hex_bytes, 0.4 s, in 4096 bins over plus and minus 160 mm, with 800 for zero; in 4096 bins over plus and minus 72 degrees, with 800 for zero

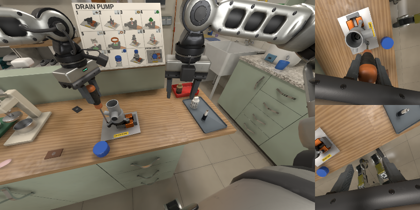R 77 221 279, 0 100 0, 100 0 -7, 66. L -231 244 296, 2 100 -1, -26 0 -97, 29. Base. Head -20 44. Camera 473, 0 69 72, 100 0 0

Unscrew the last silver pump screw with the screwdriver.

8008008008008008006667F97FF78B810800550FFF800800800800800
